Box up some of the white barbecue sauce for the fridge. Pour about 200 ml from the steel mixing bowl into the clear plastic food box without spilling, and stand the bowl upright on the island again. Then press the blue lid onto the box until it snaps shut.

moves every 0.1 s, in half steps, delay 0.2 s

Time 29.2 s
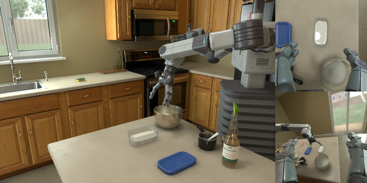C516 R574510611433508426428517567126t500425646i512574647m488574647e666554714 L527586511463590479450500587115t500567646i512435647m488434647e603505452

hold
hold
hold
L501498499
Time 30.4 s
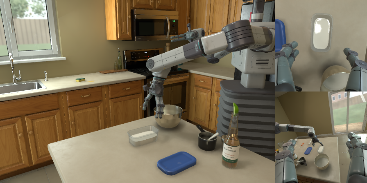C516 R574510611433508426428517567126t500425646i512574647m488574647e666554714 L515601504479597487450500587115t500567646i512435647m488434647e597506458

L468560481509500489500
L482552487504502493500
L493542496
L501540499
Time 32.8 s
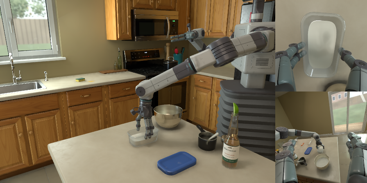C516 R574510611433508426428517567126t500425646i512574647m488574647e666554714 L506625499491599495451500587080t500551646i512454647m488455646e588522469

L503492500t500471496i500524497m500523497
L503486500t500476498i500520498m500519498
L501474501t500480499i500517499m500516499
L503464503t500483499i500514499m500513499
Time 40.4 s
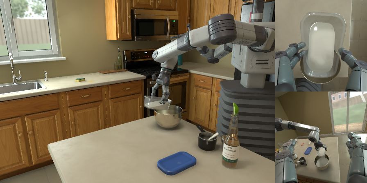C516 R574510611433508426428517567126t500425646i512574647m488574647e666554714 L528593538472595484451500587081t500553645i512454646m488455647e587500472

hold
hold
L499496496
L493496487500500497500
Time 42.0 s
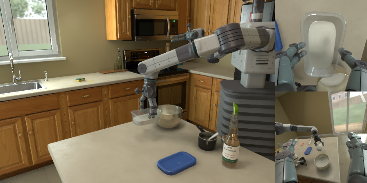C516 R574510611433508426428517567126t500425646i512574647m488574647e666554714 L510603506489599494451500587081t500553645i512454646m488455646e592509464

L489554477t500486500
L493550487
L497542494t500485500i500511500m500511499
L501534499
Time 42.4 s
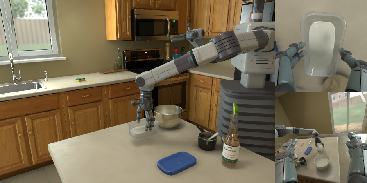C516 R574510610433508426428517567126t500425646i512574647m488574647e666554714 L506616499491599495451500587081t500553645i512454646m488455647e590516466

L503524500
L503514500
L503504500
L504500502500500500500
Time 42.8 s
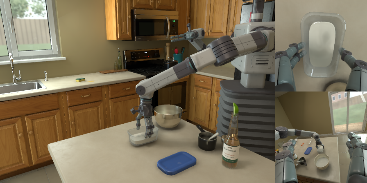C516 R574510611433508426428517567126t500425646i512574647m488574647e666554714 L506624498491599495451500587081t500553645i512454646m488455646e588521469

L504498502t500486500i500510500m500509500
hold
hold
hold
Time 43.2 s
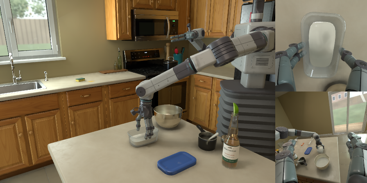C516 R574510611433508426428517567126t500425646i512574647m488574647e666554714 L506625498491599495451500587081t500553645i512454646m488455646e588522469

Lt500485500i500512500m500510500
L503496503
hold
Lt500484500i500512499m500511499
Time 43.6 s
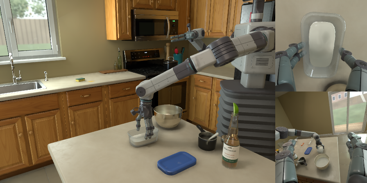C516 R574510611433508426428517567126t500425646i512574647m488574647e666554714 L506625498491599495451500587081t500553645i512454647m488455646e588522469

Lt500483500m500512499
Li500513499
Lt500488500i500509500m500508500
Lt500496500i500503500m500503500
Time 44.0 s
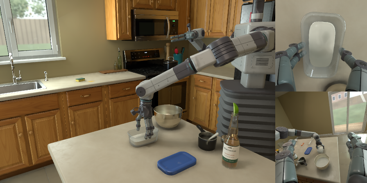C516 R574510611433508426428517567126t500425646i512574647m488574647e666554714 L506625499491599495451500587081t500553645i512454646m488455646e588522469

Lt500501500i500499500m500499500
Lt500501500i500499500m500499500
Lt500502500i500498500m500498500
Lt500502500i500498500m500498500
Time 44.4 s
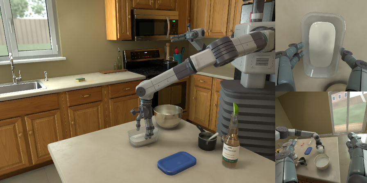C516 R574510611433508426428517567126t500425646i512574647m488574647e666554714 L506625499491599495451500587084t500554645i512453646m488454646e588522469

Lt500505500i500494500m500493500
Lt500508500i500487500m500486500
Lt500511500i500481499m500479499
L503498500t500511500i500485500m500484500
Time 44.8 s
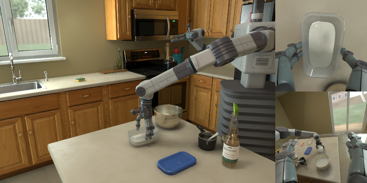C516 R574510611433508426428517567126t500425646i512574647m488574647e666554714 L506625499491599495451500587092t500558645i512448647m488449646e588522469

Lt500507500m500492500
Li500498500
hold
hold
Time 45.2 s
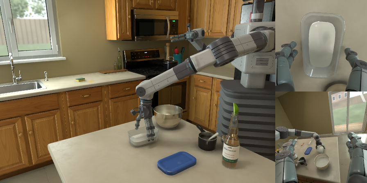C516 R574510611433508426428517567126t500425646i512574647m488574647e666554714 L506626499491599495451500587121t500569645i512431646m488431646e588522469

L504494502
L504486502
L503474500t500499500
L503458497
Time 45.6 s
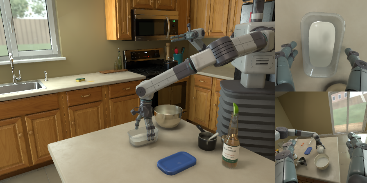C516 R574510611433508426428517567126t500425646i512574647m488574647e666554714 L506625499491599495451500587120t500570645i512432646m488432647e588522469

L507446493
L523456472
L540472449500498500500e531476457
L554490427499496501500
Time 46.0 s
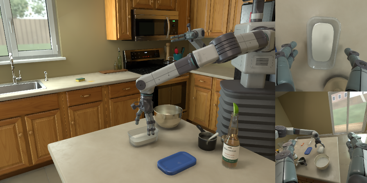C516 R574510611433508426428517567126t500425646i512574647m488574647e666554714 L507616498490599495451499587120t500569645i512432646m488432647e590518466

L563502418
L566506413500498500500
L565510414499496501500
L565516414
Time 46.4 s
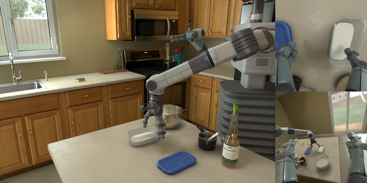C516 R574510611433508426428517567126t500425646i512574647m488574647e666555714 L519615481490599494449500586120t500569645i512432646m488432647e601514454

L565518417500498500500
L565518417499498501500
L560516421499496501500
L547512439
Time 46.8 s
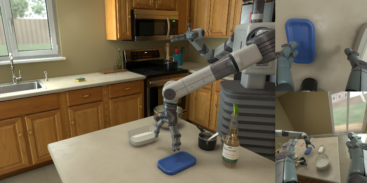C516 R574510610433508426428517567126t500425646i512574647m488574647e666555714 L532620462489599494447500585120t500569645i512432646m488432647e616515443

L531508460
L515502483
hold
hold
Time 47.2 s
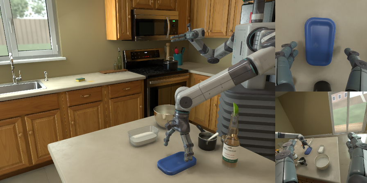C516 R574510610433508426428517567126t500425646i512574647m488574647e666555714 L541623450488599493446500584120t500569645i512432646m488432647e626517437

hold
L503512500499500501500
L503528500
L504536502
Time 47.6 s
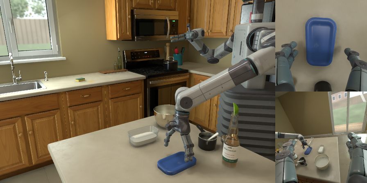C516 R574510611433508426428517567126t500425646i512574647m488574647e666555714 L540623450488599493446500584120t500569645i512432646m488432647e627517437

L503536503
L501528501
L501520501
L503508500
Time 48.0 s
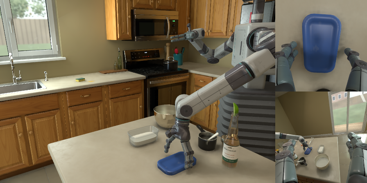C516 R574510610433508426428517567126t500425646i512574647m488574647e666555714 L541632450488599493446500584120t500569645i512432646m488432647e623518439

hold
hold
hold
hold
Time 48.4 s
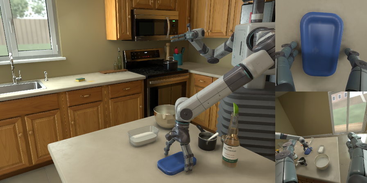C516 R574510611433508426428517567126t500425646i512574647m488574647e666555714 L541634449488599492446500584120t500569645i512432646m488432647e621519440

hold
hold
L503498503t500494500i500506500m500506500
L503502503t500489500i500512500m500511500
